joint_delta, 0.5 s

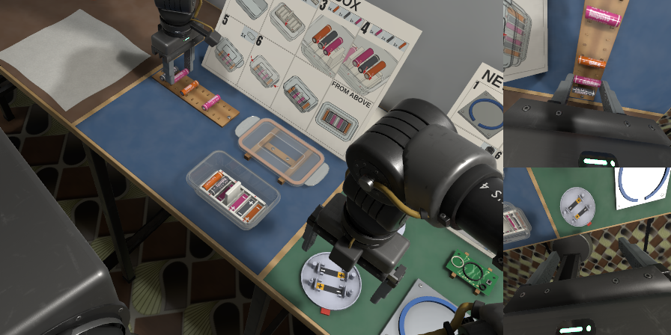R joints 115 35 -114 128 -71 11 -8, 429 -234 181, 0 0 -100, 15 -99 0, 110. L joints 99 36 -126 85 -60 10 -122, 570 352 42, 0 0 -100, -99 -15 0, 49. Torso joints 783. Camera 90 -334 825, 44 39 -81, 74 -66 9

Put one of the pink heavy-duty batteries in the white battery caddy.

R499500499499500499499500 L544462549628449484650490 T501
